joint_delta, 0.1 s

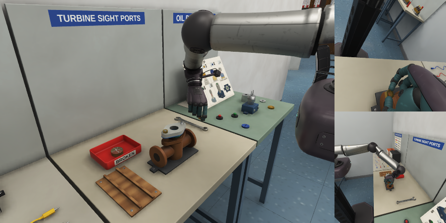R joints -9 90 -64 66 -106 -103 -9, 507 -136 131, 1 0 -100, -71 71 -1, 5, tips 18 32 107, 20 60 109, 7 45 63, -10 42 56, -22 41 51. Torso joints 922. Base. Camera 121 543 505, 58 -71 -40, -78 -63 -1

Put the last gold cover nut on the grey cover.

R403495460498362515258495t500509495i501489494m500500500r500499501l501500500 B500500500
